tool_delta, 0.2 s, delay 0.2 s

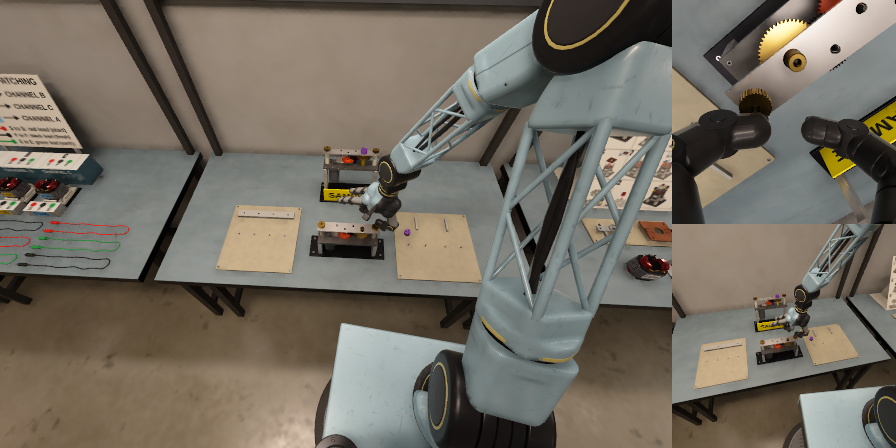R 127 770 549, -12 99 12, -73 -17 66, 22, tips 0 -22 157, 30 124 157, 0 23 160, -30 124 158. Base. Camera 1791, 0 82 57, 100 0 0

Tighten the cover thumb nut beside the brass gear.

R511480499511501498516t500486505i500500501m500502500r500501499
